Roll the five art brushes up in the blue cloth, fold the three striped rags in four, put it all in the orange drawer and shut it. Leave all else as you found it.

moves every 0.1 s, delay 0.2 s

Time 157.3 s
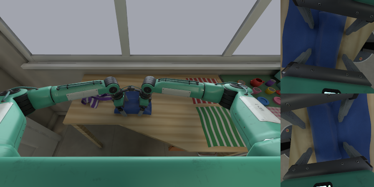C552 R499662347474596494499505600108e600596323 L478662348526596495501495400108e381593311 E500552

L501501499
R500500499 L500501499
R500501500 L500501500
R501501501 L500501501
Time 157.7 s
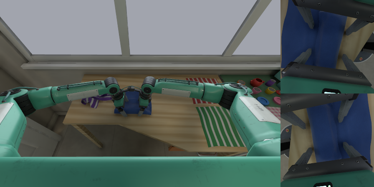C552 R499663347474596494499505600108e600597323 L478662348526596495501495400108e381593311 E500552

R501501503 L501501503
R501501505 L500501505
R500501506 L500501507
R500501508 L500501508
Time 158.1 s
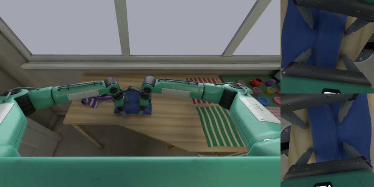C552 R499663349474596495499505600108e600597323 L478663349526596496501495400108e382593311 E500552

R500501509 L500501509
R500501510 L500501510
R500501510 L499501510
R500501510 L500501510
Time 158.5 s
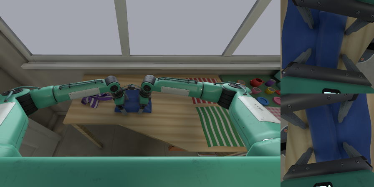C552 R498663353474596495499505600107e599596324 L478663353526596496501496400107e383593312 E500552

R500501510 L500500511
R501501510 L500500510
R501502509 L500500510
R501502508 L500500509
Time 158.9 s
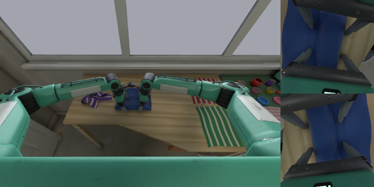C552 R498663357474596495499505600107e597596324 L478663358526596496501496400107e385593314 E500552

R500501507 L500500508
R500501506 L500500506
R500501504 L500500504
R500501502
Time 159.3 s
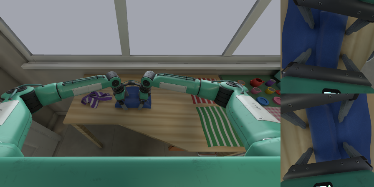C552 R498663360474596495499505600107e596596325 L477663361526596496501495400108e386593314 E500552

L500501501
hold
hold
hold
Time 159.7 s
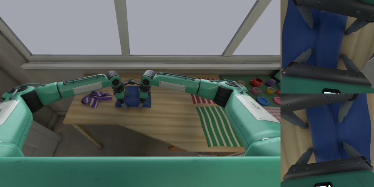C552 R498663361474596495499505600108e595596325 L477663362526596496501496400107e386593315 E500552

R501500500501500500500 L500500499500500500500
R501500500502500500500 L500499500501500501500
R500499500503500500500 L500498500502499501500
R500498499503500500497 L501498499503499500497
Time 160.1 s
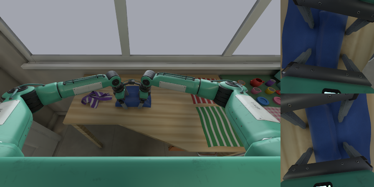C552 R499663361474597497499503600108e596596324 L477663362525597497501497400108e386593314 E500552

R500497498
R500498497500499500497 L500499497501500500497
R500499497500500500497 L500498497
R501500497500500500500 L500499496500500500497
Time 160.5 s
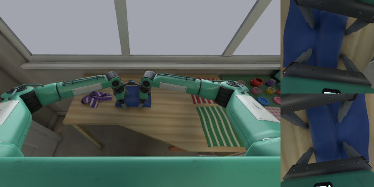C552 R498663361474597499499501600104e596596324 L477663362526597500502499400102e385593314 E500552

R501499496500500500497 L500499496
R501499496 L500499496500500500497
R500499496500500500497 L500499497
R500500497 L500499497500500500497
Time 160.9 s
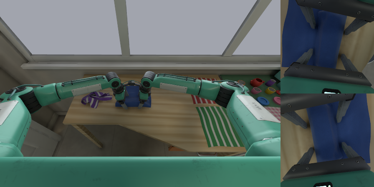C552 R499663360474597499499501600096e597596324 L477662360526597500502499400096e385593313 E500552

R500500497500500500497 L501499497
R501499497 L501499496500500500497
R501499496500500500497
R500499496 L500499497500500500497
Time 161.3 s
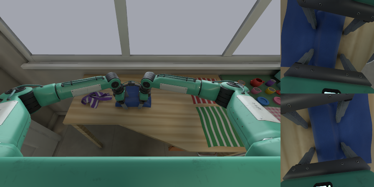C552 R499663359474597499499501600090e597596324 L478663359526597500502499400090e385593313 E500552

R500499496500500500497 L500499497
R500499497 L500499496500500500497
R501500497500500500497 L500499496
R500500496 L500500496500500500497
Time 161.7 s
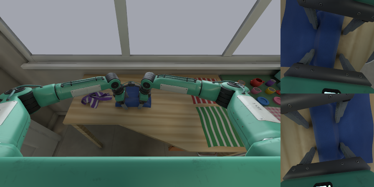C552 R499663358474597499499501600087e598596324 L478662358526597500502499400084e384593313 E500552

R500499496500500500497 L501500497
R500499496 L501499496500500500497
R501499497501500500497 L501499496
R501499497 L500499496500501501497
